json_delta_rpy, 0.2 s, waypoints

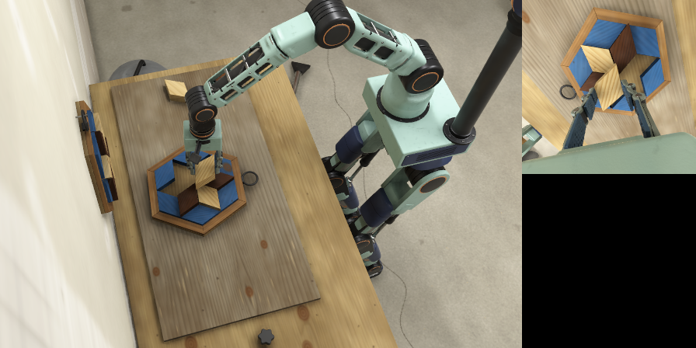R 609 19 111, 1 0 -100, 98 -19 0, 54. Base. Camera 753 865 1509, -18 -48 -86, -96 27 5

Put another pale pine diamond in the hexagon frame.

{"arm": {"position": {"x": 1.2, "y": -29.6, "z": -4.4}, "rotation": {"roll": -0.5, "pitch": 0.3, "yaw": 4.7}, "grip": 0.32}, "base": {"forward": -0.2, "left": 0.3, "turn_left": 0.0}}
